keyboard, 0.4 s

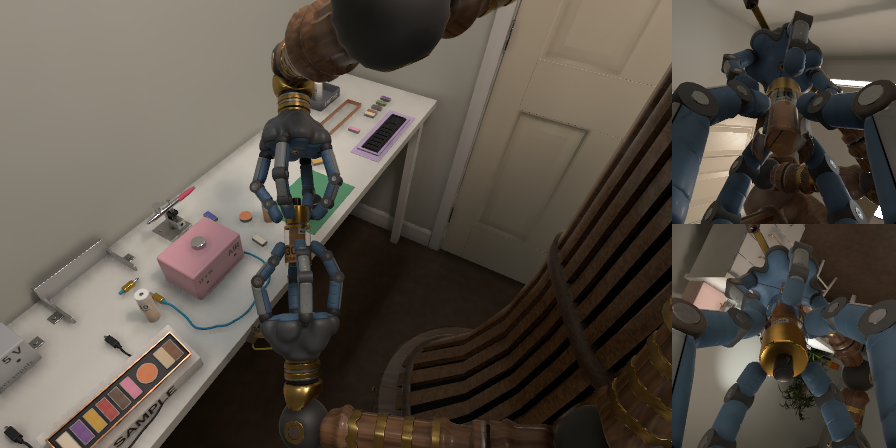R -55 501 511, 6 58 -81, 96 -25 -11, 54, tips 0 -36 179, 37 0 179, 0 37 179, -37 0 179. L -51 540 455, -7 -57 82, -97 -14 -18, 38, tips 0 28 177, 29 0 178, -1 -29 178, -28 0 178. Base. Camera 1548, 2 72 69, 100 -3 0

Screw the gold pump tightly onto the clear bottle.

R> x13 thumb 0 7 0 index -8 0 0 middle 0 -7 0 ring 7 0 0 L> x15
